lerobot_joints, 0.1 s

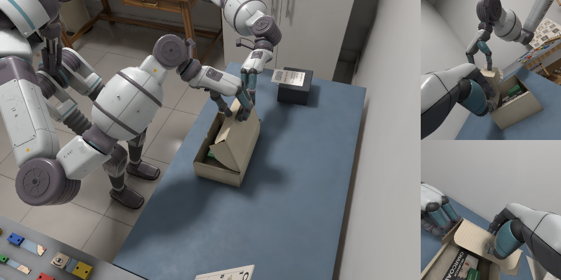R joints 80 41 -52 124 26 -89 59, 728 -111 202, 24 1 -97, 97 1 24, 22, tips 20 38 152, 30 80 154, 6 80 154. L joints 80 45 -60 96 125 -43 -69, 724 23 126, 13 -58 -80, -6 80 -59, 9, tips 21 -43 153, 30 -72 154, 5 -72 153. Torso joints 433. Base. Camera 973 -713 881, -31 55 -78, 91 40 -8
{"right_j1.pos": 80.0, "right_j2.pos": 41.5, "right_j3.pos": -51.6, "right_j4.pos": 123.9, "right_j5.pos": 25.9, "right_j6.pos": -89.1, "right_j7.pos": 58.7, "right_grip.pos": 19, "right_thumb_x.pos": 20.4, "right_thumb_y.pos": 37.5, "right_thumb_z.pos": 152.2, "right_index_x.pos": 30.1, "right_index_y.pos": 80.1, "right_index_z.pos": 153.7, "right_middle_x.pos": 5.6, "right_middle_y.pos": 80.4, "right_middle_z.pos": 153.6, "left_j1.pos": 79.6, "left_j2.pos": 44.8, "left_j3.pos": -60.1, "left_j4.pos": 96.1, "left_j5.pos": 125.0, "left_j6.pos": -43.0, "left_j7.pos": -69.4, "left_grip.pos": 7, "left_thumb_x.pos": 20.8, "left_thumb_y.pos": -42.8, "left_thumb_z.pos": 153.0, "left_index_x.pos": 29.8, "left_index_y.pos": -72.5, "left_index_z.pos": 154.2, "left_middle_x.pos": 5.4, "left_middle_y.pos": -71.7, "left_middle_z.pos": 153.5, "t1.pos": 433.2, "forward.pos": 0.0, "left.pos": 0.0, "turn_left.pos": 0.0}

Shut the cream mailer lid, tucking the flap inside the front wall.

{"right_j1.pos": 80.0, "right_j2.pos": 41.3, "right_j3.pos": -51.7, "right_j4.pos": 123.6, "right_j5.pos": 25.7, "right_j6.pos": -88.8, "right_j7.pos": 58.7, "right_grip.pos": 17, "right_thumb_x.pos": 22.0, "right_thumb_y.pos": 38.9, "right_thumb_z.pos": 152.0, "right_index_x.pos": 30.1, "right_index_y.pos": 79.6, "right_index_z.pos": 153.5, "right_middle_x.pos": 5.6, "right_middle_y.pos": 80.0, "right_middle_z.pos": 153.5, "left_j1.pos": 79.0, "left_j2.pos": 45.4, "left_j3.pos": -60.5, "left_j4.pos": 97.9, "left_j5.pos": 123.7, "left_j6.pos": -40.1, "left_j7.pos": -67.8, "left_grip.pos": 8, "left_thumb_x.pos": 20.7, "left_thumb_y.pos": -42.7, "left_thumb_z.pos": 153.0, "left_index_x.pos": 29.8, "left_index_y.pos": -73.2, "left_index_z.pos": 154.3, "left_middle_x.pos": 5.4, "left_middle_y.pos": -73.3, "left_middle_z.pos": 154.1, "t1.pos": 433.1, "forward.pos": 0.1, "left.pos": -0.1, "turn_left.pos": 0.0}
